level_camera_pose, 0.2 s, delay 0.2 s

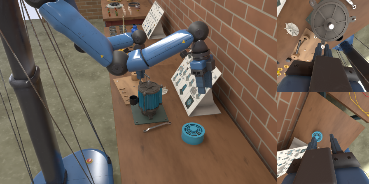R 252 540 848, 20 97 -17, -64 0 -77, 46. L -3 691 1213, 1 100 0, -69 0 -72, 13. Base. Camera 906, -1 55 84, 100 2 0
R563635462520597483436500423046 L499673553501600500431500428013 B500500500

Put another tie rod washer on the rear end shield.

L499677553501600500431500428010
